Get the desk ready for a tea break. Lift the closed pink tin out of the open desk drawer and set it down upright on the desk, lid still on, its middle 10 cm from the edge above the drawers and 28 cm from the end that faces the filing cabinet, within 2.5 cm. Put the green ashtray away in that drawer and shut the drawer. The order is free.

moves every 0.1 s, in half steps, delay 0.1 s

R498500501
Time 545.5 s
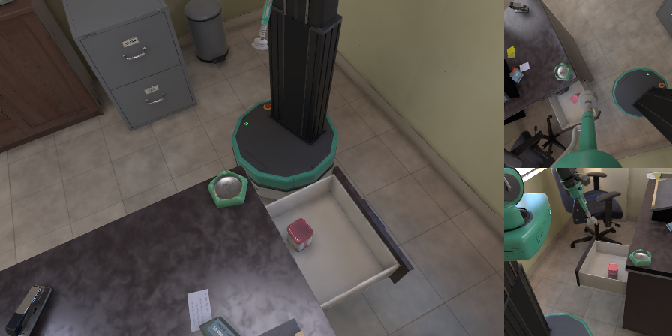C557 R496648436475594475496525597040e508515494

R498502501
R499508503e500510500
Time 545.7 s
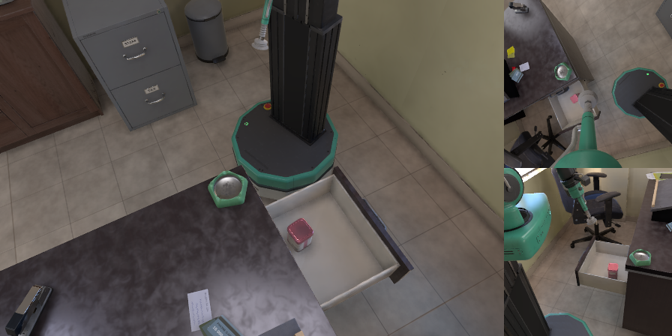C557 R496648436475594475496525597040e508516494

R499518503e501518502
R498526501e500528500
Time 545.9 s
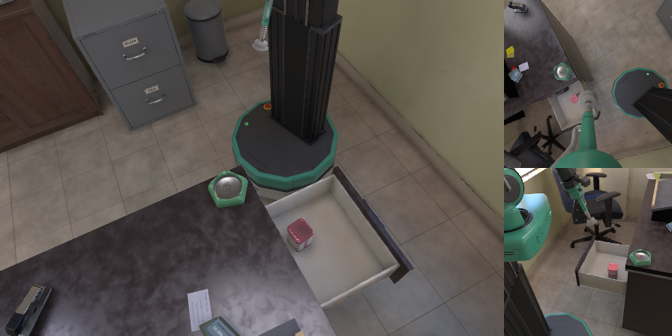C557 R496650436475594475496525597040e508518494

R498534501e500536500
R498542501e501542497
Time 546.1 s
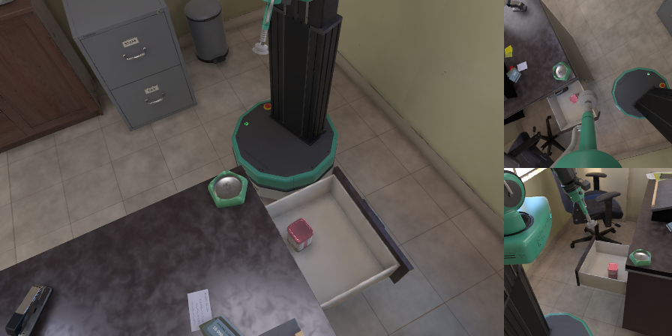C557 R496654436475594475496525597040e508521494

R498548501e500546494
R498552501e501548491
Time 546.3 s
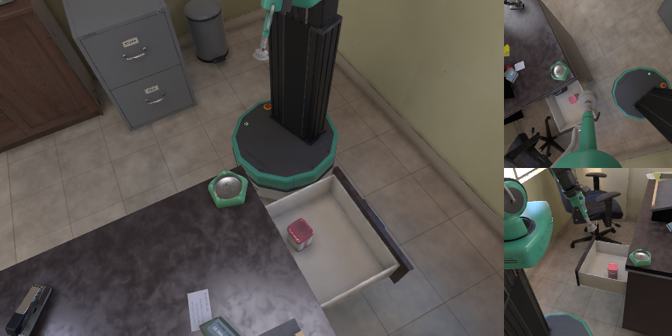C557 R496659436475594475496525597040e508526493

R498550501e501548496
R499546503e499546498
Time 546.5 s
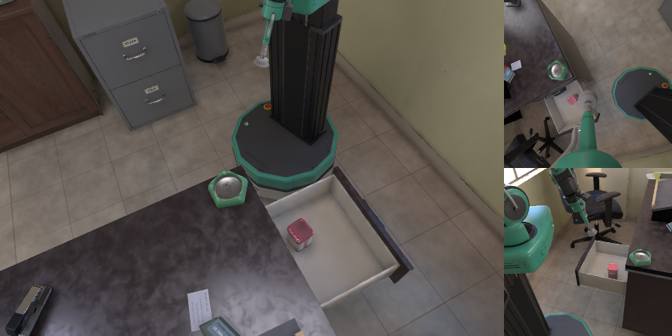C557 R496665436475594475496525597040e509532493

R499542503e500544500
R499542503e500542500
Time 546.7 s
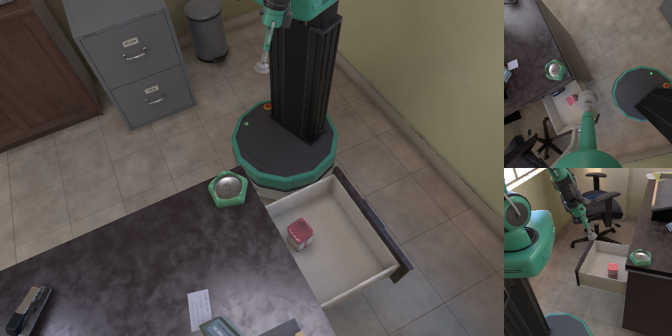C557 R496670436475594475496525597040e509537493

R498542501e500542500
R498542501e500544500
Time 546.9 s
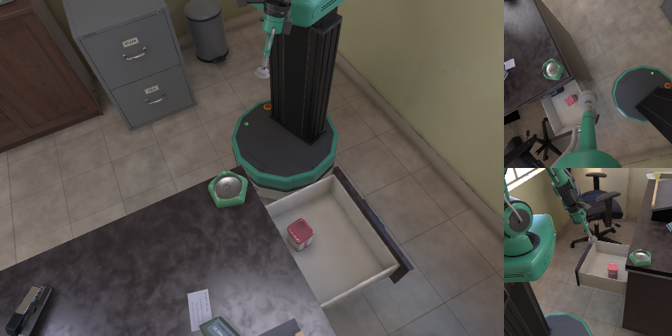C557 R496675436475594475496525597040e509542493

R498542501e500544500
R498542501e500544500
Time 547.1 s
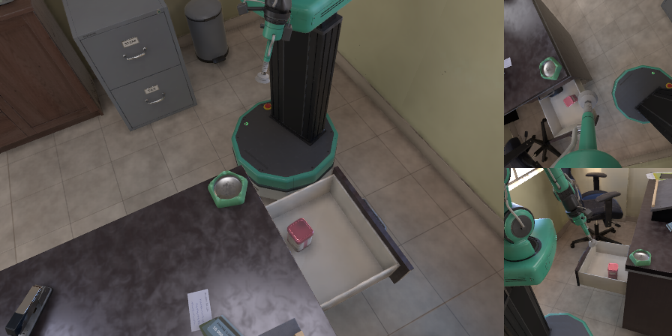C557 R496680436475594475496525597040e509547493

R498544501e499544498
R498540501e500542500
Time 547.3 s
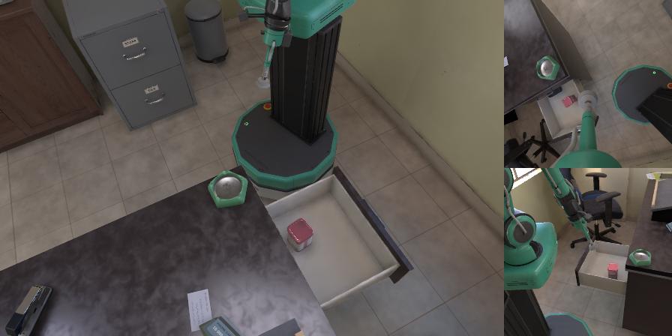C557 R496685436475594475496525597040e509551493

R499540503e500542500
R499542503e500542500
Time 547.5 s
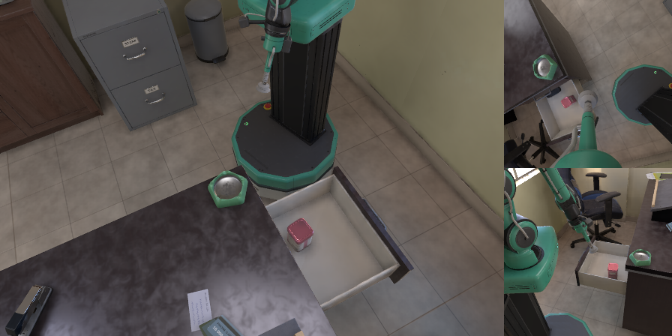C557 R496689436475594475496525597040e508556493

R498542501e500542500
R498540501e500542500
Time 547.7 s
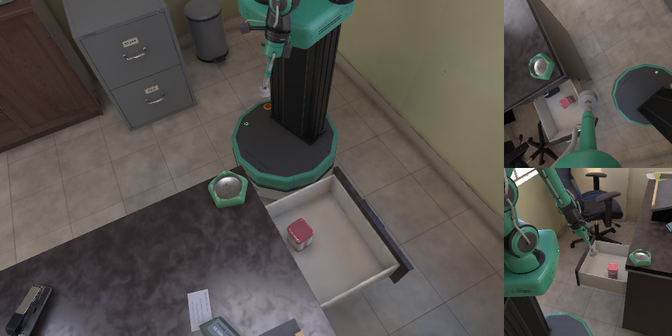C557 R496694436475594475496525597040e508561493

R498542501e499542498
R498542501e499542498
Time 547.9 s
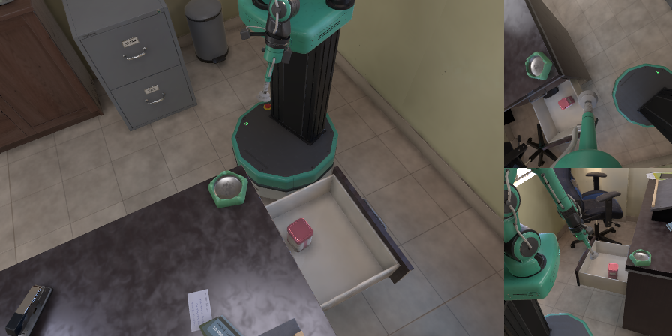C557 R496699436475594475496525597040e508565493

R498540501e500542500
R499540503e501542502
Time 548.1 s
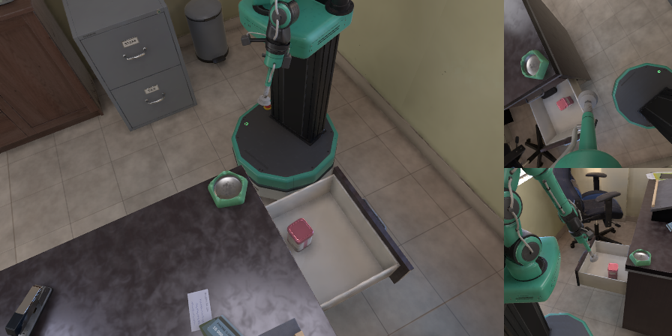C557 R496703436475594475496525597040e508570493

R499540503e500542500
R500538500e500540500
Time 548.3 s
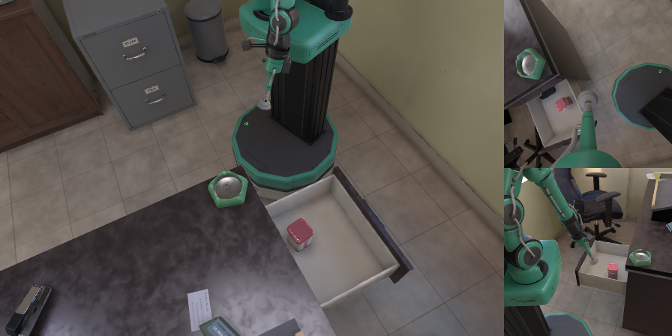C557 R496708437475594475496525597040e508575493

R500534500e501538502
R498526501e500532506
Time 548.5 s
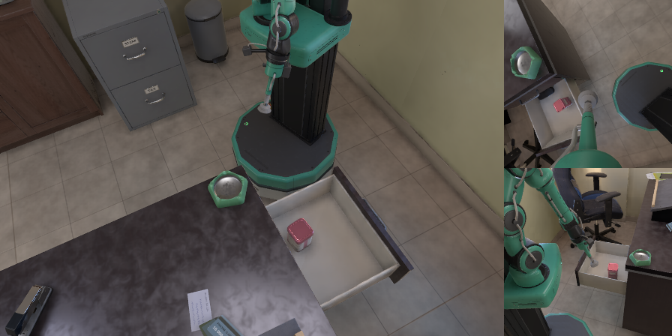C557 R496712436475594475496525597040e508579493

R498518501e500522506
hold
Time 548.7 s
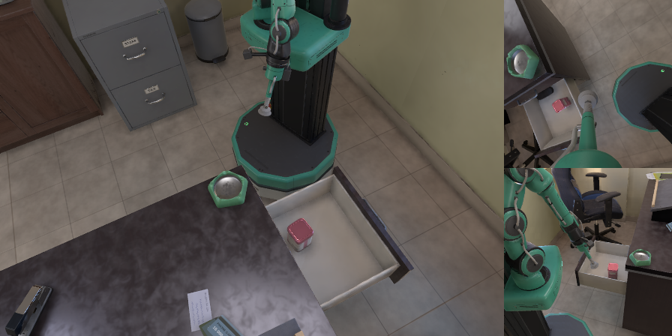C557 R496714436475594475496525597040e508581494

hold
hold
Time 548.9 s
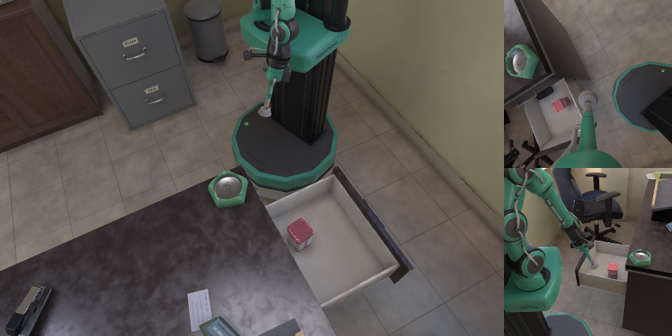C557 R496714436475594475496525597040e508582494

hold
hold
R504514486494500500500
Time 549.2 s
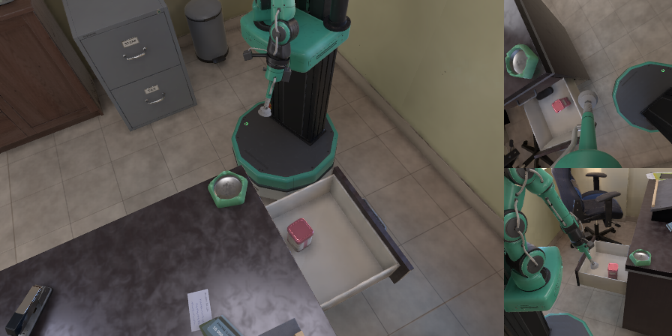C557 R496714436475594475496525597040e508582494

R511526467489498499500
R518538449484498501500
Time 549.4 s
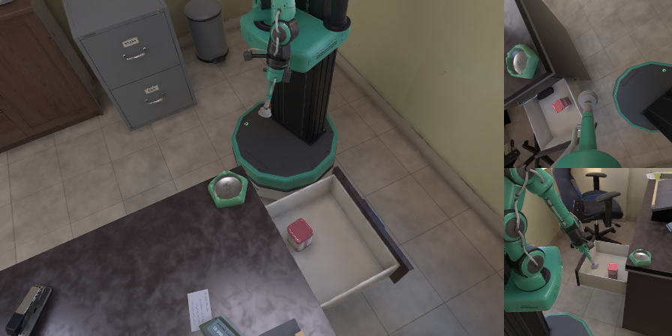C557 R497716434475593472496528596040e509584492

R522546437477498501500e514552458
R528554427475496499500
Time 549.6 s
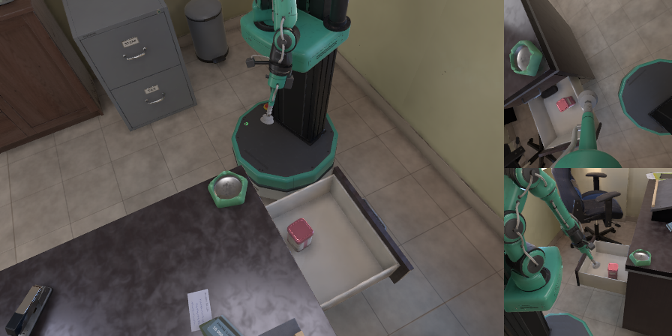C557 R499720428475591466495534594040e511590487

R531560419475496499500
R530562415477496499500e520576444
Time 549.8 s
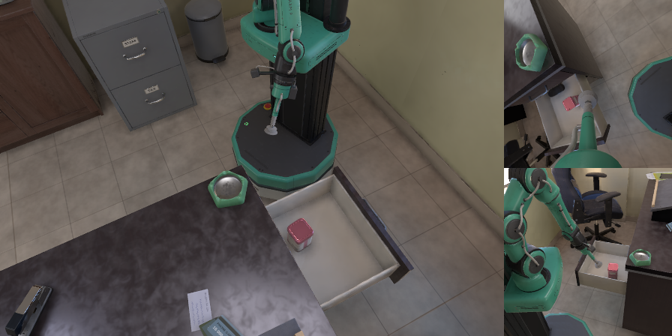C557 R503727419475587458493542591040e512599483

R531562417480496498500
R531564417486498496500
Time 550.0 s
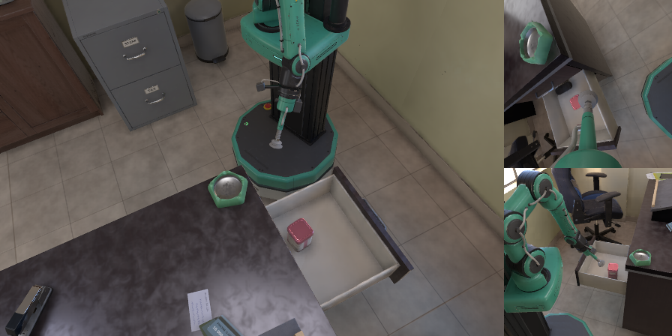C557 R506734410476584451492549587040e515607475

R531564417492498494500
R530566420498498494500
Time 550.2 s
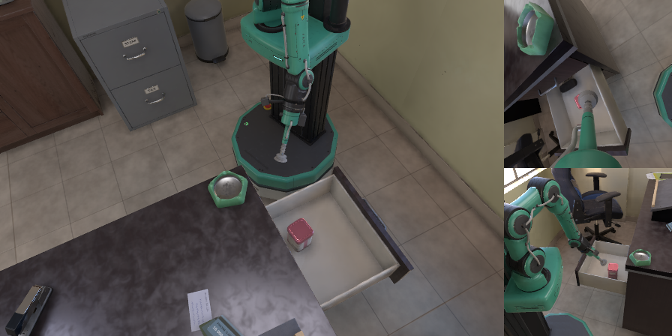C557 R510741401477582448492552585040e517615468

R530568422504498492500
R528564428510498493500
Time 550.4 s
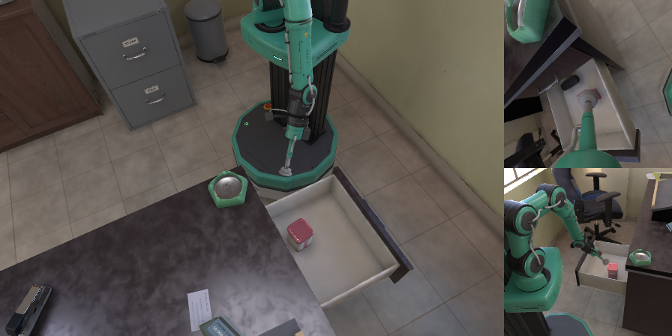C557 R513749392479583448493552585040e519623461

R524560436514498491500e508554431
R521552445514498491500e504550440
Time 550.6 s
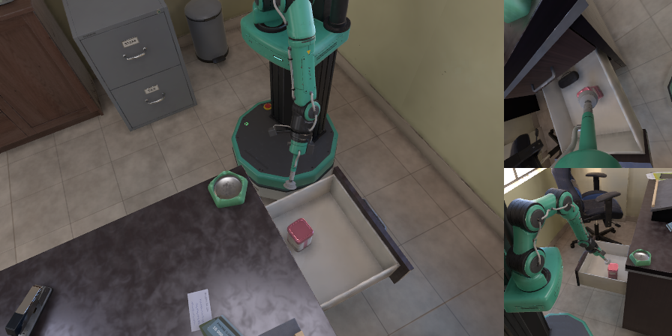C557 R516756384482586452494547588040e520629453

R516540457514500491500
R515532466513500494500
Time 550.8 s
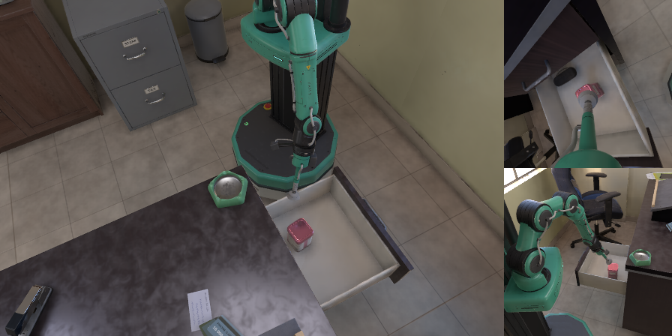C557 R518761379485589457495543590040e520632446

R512532471513498494500
R512530471513498494500
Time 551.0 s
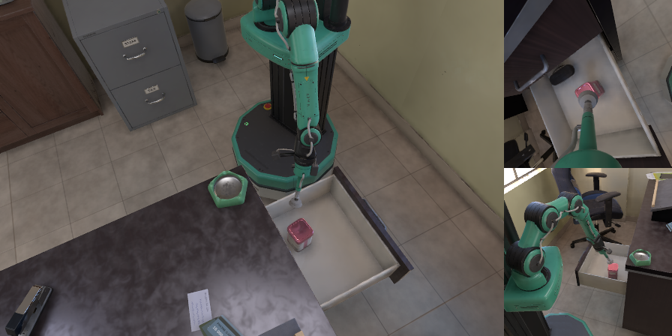C557 R519764376486591461496539592040e520634443

R510532472513500496500
R510540470513500496500
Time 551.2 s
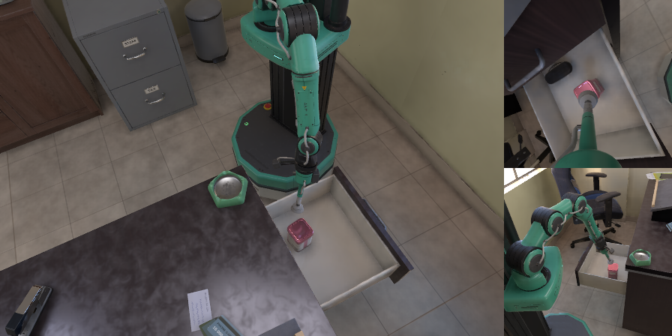C557 R521768373488593466496534594040e520636438

R511544467513500494500
R510546472513500494500
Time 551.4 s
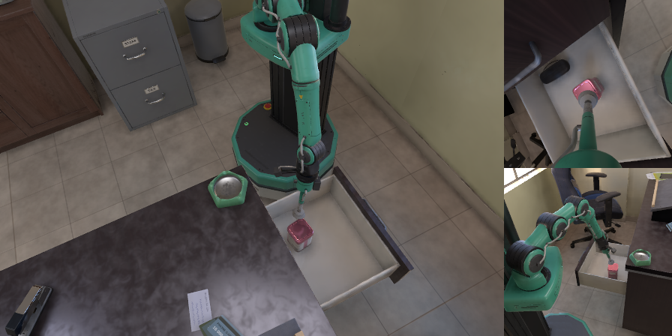C557 R522774368489595472497528596040e520647434

R507542481507498496500
R501530491501498497500
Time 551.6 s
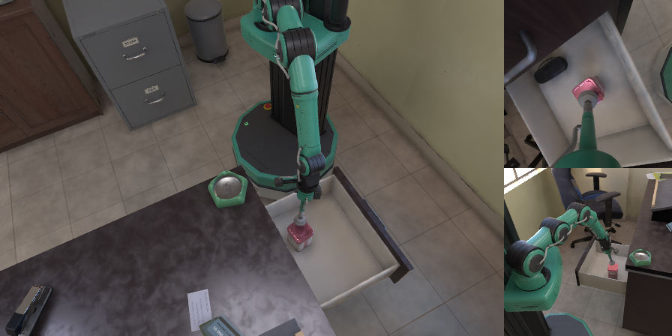C557 R523778366491597476498524597040e520651434

R499514496
hold
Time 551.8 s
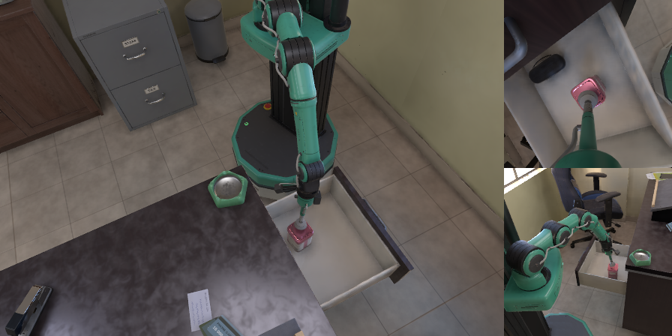C557 R523782365492597477497523597040e519657434

R500498500500500500500
R501498502
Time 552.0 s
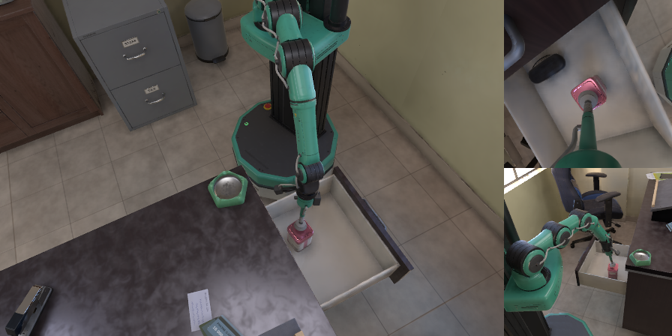C557 R523782364492597477497523597040e519657434

hold
hold
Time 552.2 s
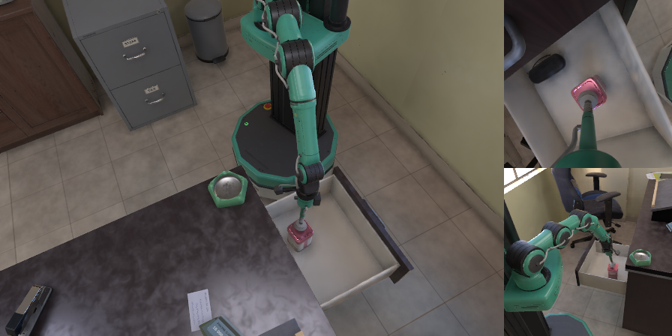C557 R523782364492597477497523597040e519657434

hold
R499496503
hold
